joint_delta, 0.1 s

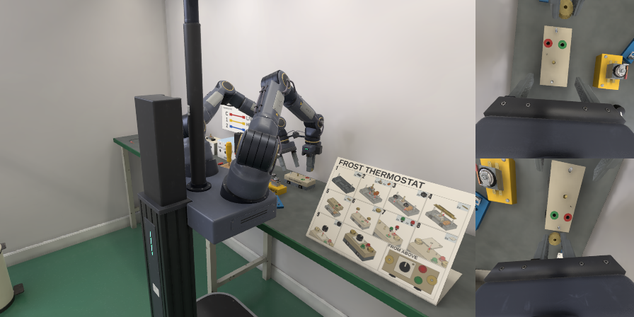R joints -41 73 -45 70 29 57 -102, 567 -26 106, 0 0 -100, 97 25 0, 23. L joints 19 64 32 77 -31 47 -71, 571 95 78, 1 -44 -90, -100 -2 0, 85. Torso joints 582. Base. Camera -572 -877 612, 60 73 -31, 77 -64 0

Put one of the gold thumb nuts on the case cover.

R511519538473471489418494 B500500500
